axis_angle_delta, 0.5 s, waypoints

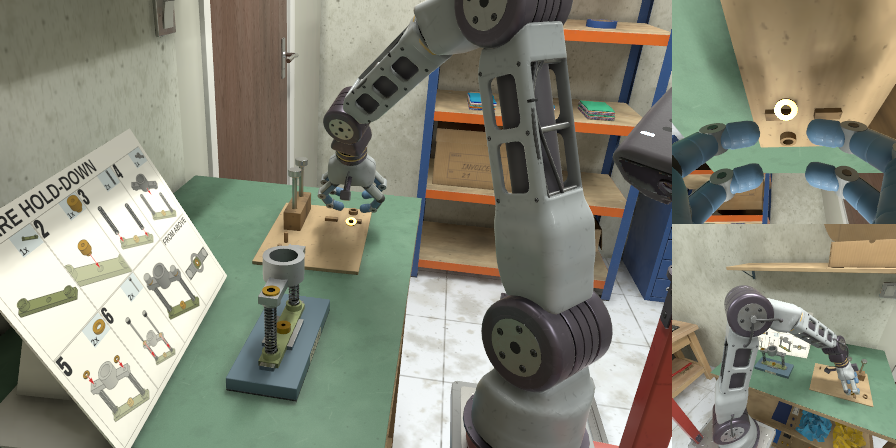R 646 -435 59, 2 -49 -87, 100 4 0, 32, tips 18 -24 131, 18 24 131, -18 24 131, -18 -24 131. Base. Camera 491 690 533, 15 -90 -42, -98 -18 3

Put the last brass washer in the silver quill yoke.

position: 0.2 -2.2 -3.8; rotation: -0.98 -0.18 -0.03 1.4; gripper: 3.2; thumb: 0.0 0.0 0.0; index: 0.0 0.0 0.0; middle: 0.0 0.0 0.0; ring: 0.0 0.0 0.0
base: 0.0 0.0 0.0
